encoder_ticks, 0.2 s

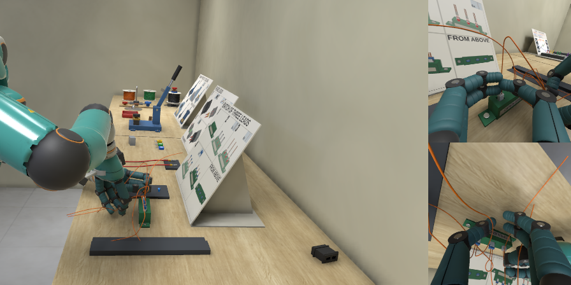R joints 72 41 -67 119 53 -83 -39, 410 -27 32, 24 18 -96, -61 79 0, 11, tips 0 -15 146, 12 14 146, -12 13 146. L joints 15 26 -29 110 43 -7 70, 480 34 63, 75 -66 -1, -66 -75 4, 0, tips 0 7 130, 12 -4 131, -12 -4 131. Torso joints 450. Base. Camera 420 -1020 435, 21 95 -22, 98 -19 9
2870,2520,1289,3402,2653,1101,1608,11,0,-15,146,12,14,146,-12,13,146,2221,2344,1718,3300,2542,1974,2847,0,0,7,130,12,-4,131,-12,-4,131,450,0,0,2048

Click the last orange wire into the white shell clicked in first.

2870,2520,1289,3402,2654,1101,1608,11,0,-15,146,12,14,146,-12,13,146,2224,2348,1710,3290,2546,1983,2847,0,0,3,127,12,0,129,-12,0,129,450,0,0,2048
